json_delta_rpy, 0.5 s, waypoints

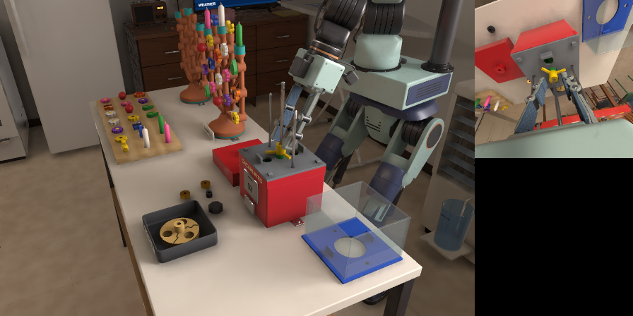R 534 181 180, 44 -7 -89, 16 99 1, 38. Base. Camera 1033 771 578, -46 -73 -51, -84 55 -3

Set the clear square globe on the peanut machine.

{"arm": {"position": {"x": -31.3, "y": 15.9, "z": 26.7}, "rotation": {"roll": 0.2, "pitch": 1.2, "yaw": 0.1}, "grip": 0.22}, "base": {"forward": -0.2, "left": 0.0, "turn_left": 0.0}}
